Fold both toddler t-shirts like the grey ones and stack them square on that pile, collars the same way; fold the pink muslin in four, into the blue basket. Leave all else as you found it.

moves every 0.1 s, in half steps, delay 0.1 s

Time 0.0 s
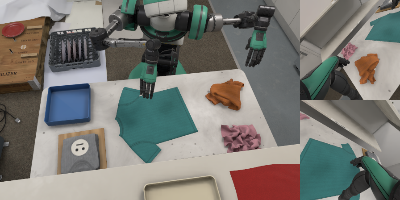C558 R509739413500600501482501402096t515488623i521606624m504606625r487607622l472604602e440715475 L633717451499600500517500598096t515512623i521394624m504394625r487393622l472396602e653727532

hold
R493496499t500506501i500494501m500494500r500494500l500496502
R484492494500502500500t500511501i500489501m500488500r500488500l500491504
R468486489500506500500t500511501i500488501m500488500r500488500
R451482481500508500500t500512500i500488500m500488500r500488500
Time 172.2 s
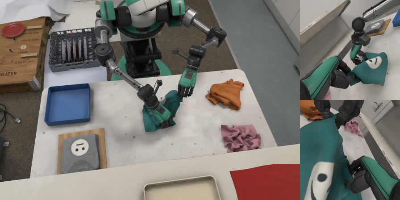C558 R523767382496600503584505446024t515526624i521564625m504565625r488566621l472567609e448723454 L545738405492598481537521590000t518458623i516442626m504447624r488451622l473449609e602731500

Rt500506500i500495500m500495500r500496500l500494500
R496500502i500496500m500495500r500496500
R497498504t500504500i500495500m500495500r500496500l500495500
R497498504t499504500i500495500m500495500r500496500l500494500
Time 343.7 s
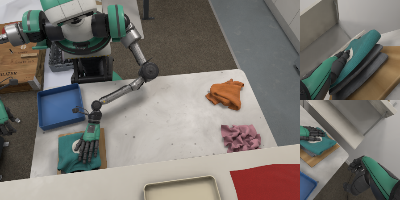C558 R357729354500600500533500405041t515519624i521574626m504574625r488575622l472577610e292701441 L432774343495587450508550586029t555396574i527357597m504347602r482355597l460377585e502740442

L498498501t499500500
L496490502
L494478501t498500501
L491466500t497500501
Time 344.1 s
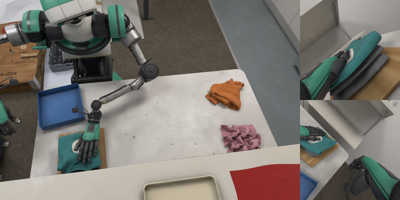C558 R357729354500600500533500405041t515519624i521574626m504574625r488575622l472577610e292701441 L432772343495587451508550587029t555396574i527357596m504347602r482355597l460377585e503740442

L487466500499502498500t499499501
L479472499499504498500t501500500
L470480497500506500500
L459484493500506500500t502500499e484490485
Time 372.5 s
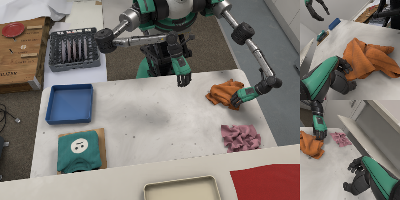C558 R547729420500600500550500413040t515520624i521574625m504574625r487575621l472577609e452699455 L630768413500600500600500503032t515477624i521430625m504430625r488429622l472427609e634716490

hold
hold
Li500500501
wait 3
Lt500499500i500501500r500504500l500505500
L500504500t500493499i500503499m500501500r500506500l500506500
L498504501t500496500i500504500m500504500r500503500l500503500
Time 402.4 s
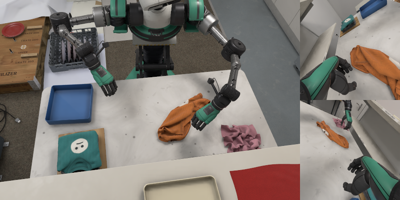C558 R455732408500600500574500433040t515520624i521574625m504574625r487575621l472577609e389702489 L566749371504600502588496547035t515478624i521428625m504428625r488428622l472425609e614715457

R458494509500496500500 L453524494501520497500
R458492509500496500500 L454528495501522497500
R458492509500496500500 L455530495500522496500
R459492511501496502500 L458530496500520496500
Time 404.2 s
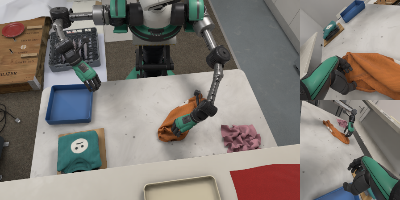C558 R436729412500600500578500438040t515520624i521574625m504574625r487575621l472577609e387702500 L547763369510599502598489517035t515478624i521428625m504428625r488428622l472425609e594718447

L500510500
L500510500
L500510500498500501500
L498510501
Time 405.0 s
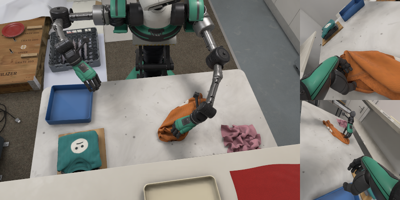C558 R436729412500600500578500438040t515520624i521574625m504574625r487575621l472577609e387702500 L547767369510599502598490517035t515478624i521428625m504428625r488428622l472425609e594720447

L501508502
L501506502
L500498500i500499500
L500498500
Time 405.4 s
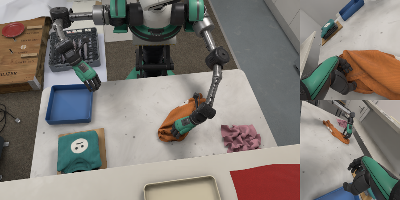C558 R436729412500600500578500438040t515520624i521574625m504574625r487575621l472577609e387701500 L547769369510600501598490517035t515478624i521428625m504428625r488428622l472425609e593721447

Lm500499501
hold
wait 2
L500502500500500504500
L503502501497498508500
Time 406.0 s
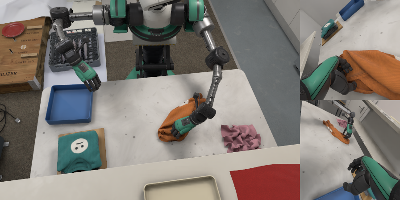C558 R436729412500600500578500438040t515520624i521574625m504574625r487575621l472577609e387702500 L547769369510599502598490517035t515478624i521428625m504428625r488428622l472425609e593721447

L504502500498498510500
L503502501498500510500
L501502502499500507500
hold
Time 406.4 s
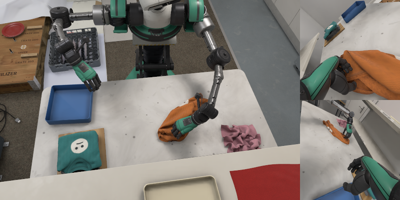C558 R436729412500600500578500438040t515520624i521574625m504574625r487575621l472577609e387702500 L547769369503600500598497518036t515478624i521428625m504428626r488428622l472425609e596723449

L500500500
Li501499501
Lt500498500i500501500m500502500r500501500l500502500
L497500499t500495499i500502499r500506500l500506500
Lt501489498i500506499m500504499l500507500
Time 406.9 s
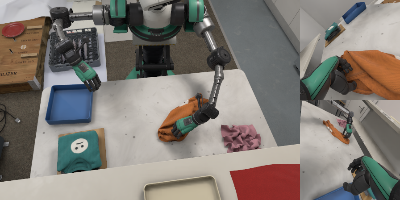C558 R436729412500600500578500438040t515520624i521574625m504574625r487575621l472577609e387702500 L547769369502600500598498518034t515478624i521428626m504428625r488428622l472426609e596723449

L496500500t501482495i500509498m500505498r500505500
L496500500t502477493i499512497m500507498
L496500500t502477491i499514496m500508498r500502500l500502500
L497500499t502484494r500503500l500503500
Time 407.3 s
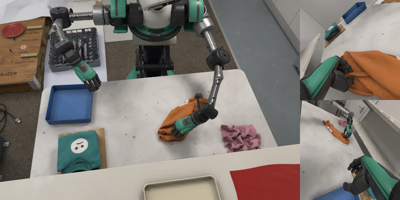C558 R436729412500600500578500438040t515520624i521574625m504574625r487575621l472577609e387702500 L546769369502600500598498518005t516457619i521439623m504435624r488434622l472432609e595723449

L496500500t501492497m500505499r500504500l500504500
L496498500t501493498i500508498m500504500r500504500l500504500
L496498500r500504500l500504500
L497500499t501491497i500510497m500504499r500503500
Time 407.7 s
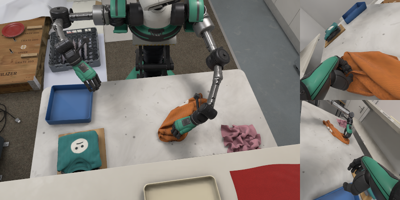C558 R436729412500600500578500438040t515520624i521574625m504574625r487575621l472577609e387702500 L545769368502600500598498518000t516454618i521439623m504439623r488438622l472436609e595723449

L497500499i500510497m500504499r500503500l501503500
L496500500t501489495i500512496m500505498
L496500500t501487494i499514496m501506498r500502500l500502500
L496500500t501486493r500502500l500502500
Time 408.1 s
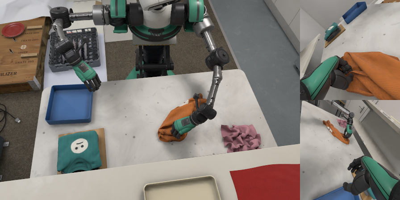C558 R436729412500600500578500438040t515520624i521574625m504574625r487575621l472577609e387702500 L545769368502600500598498518000t517453619i521439624m504441624r488442622l473440609e594723448

L496500500t502485493i499515495m501506498
L496500500t502484492i500516494m500506498r500502500
L496500500t502483492l500501500
L496500500m500507498l500501500
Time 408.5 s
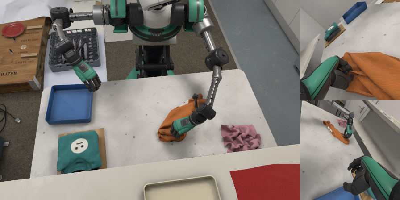C558 R436729412500600500578500438040t515520624i521574625m504574625r487575621l472577609e387702500 L544769368502600500598498518000t517454620i522440625m504442624r488444622l472441609e594723448

L496500500r500501500l500502500
Lt501482492i498517494r500501500
Lt501482491m500507497
Lr500501500l500501500
Lt501481490i498519493m500508497r500502500l500501500
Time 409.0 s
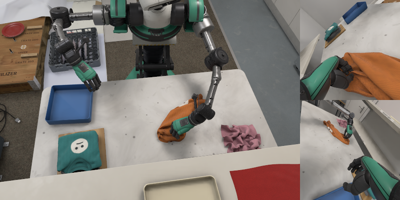C558 R436729412500600500578500438040t515520624i521574625m504574625r487575621l472577609e387702500 L543769368502600500598498518000t517454620i522439625m504443624r488445622l472444609e593723448

hold
Ll500501500
Lt502480490r500501500l500501500
hold
Li499519493l500501500
Lm501508497
L500494500i499520492
L500484500t502479489m501508496r500501500
L498470501l500501500
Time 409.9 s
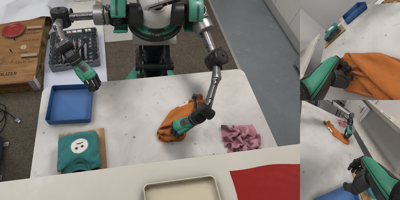C558 R436729412500600500578500438040t515520624i521574625m504574625r487575621l472577609e387702500 L543769368502600500598498518000t517454621i521440626m504444625r488448622l472446609e593723448

L495458503501500502500
L492448506
L488444508501502502500
L485446510
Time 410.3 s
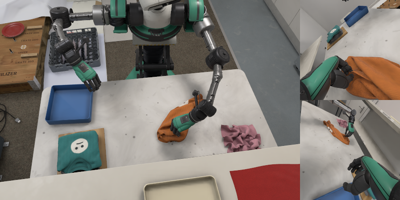C558 R436729412500600500578500438040t515520624i521574625m504574625r487575621l472577609e387702500 L542761369501600500598499518000t517454621i520440626m504445625r488448622l472447609e594720447

L481448511
L476448514500502500500
L469448519e500476496
L463448520501502502500
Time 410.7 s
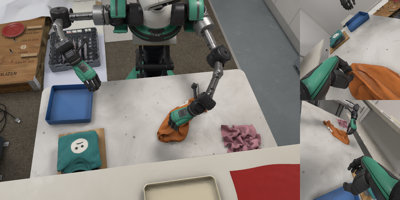C558 R436729412500600500578500438040t515520624i521574625m504574625r487575621l472577609e387702500 L538749371501600500599499517000t517454621i520440626m504445625r488448622l472447609e594717447

L459454522501504502500
L457464525
L457474525500502500500
L456482523500502500500
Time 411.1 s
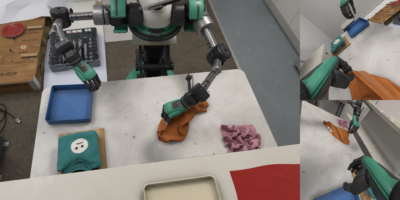C558 R436729412500600500578500438040t515520624i521574625m504574625r487575621l472577609e387701500 L529739376500600501599500515000t517454621i520440626m504445625r488448622l472447609e593713446

L453490522500504500500
L449494524
L448496525500502500500
L449496524500504500500
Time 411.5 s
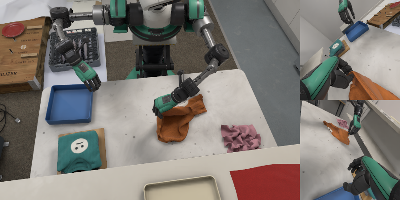C558 R436729412500600500578500438040t515520624i521574625m504574625r487575621l472577609e387701500 L519737380500600501599500513000t517454621i520440626m504445625r488448622l472447609e590713445

L453496522
L463498515e489494496
L477500511
L487498506
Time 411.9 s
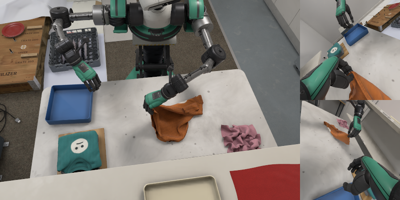C558 R436729412500600500578500438040t515520624i521574625m504574625r487575621l472577609e387702500 L509736385501600500599499511000t517454621i520440626m504445625r488448622l472447609e586712444

L495498503
hold
hold
hold
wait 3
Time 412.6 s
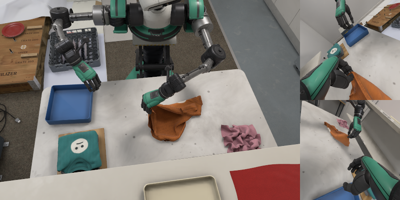C558 R436729412500600500578500438040t515520624i521574625m504574625r487575621l472577609e387702500 L507736385500600501599500511000t517454621i520440626m504445625r488448622l472447609e585712443

L495502504499502498500
L488508508500504496500
L477514511500508491500
L469518515498510487500
L465524519499510485500
